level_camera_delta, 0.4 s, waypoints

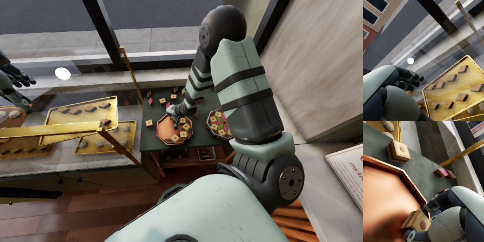R -44 598 386, 5 100 5, -75 0 66, 18, tips 12 19 105, 12 62 105, 5 37 58, -8 35 51. L -352 222 209, 0 100 0, 50 0 -87, 81, tips 13 10 103, 18 -89 104, 3 -89 105, -11 -90 102. Base. Head -30 58. Camera 615, 0 85 53, 100 0 0

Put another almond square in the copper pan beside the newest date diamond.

R500501500500500500501t500499500i500501500m500500500r500500500 L500500500500500500500 B500499500 E500497
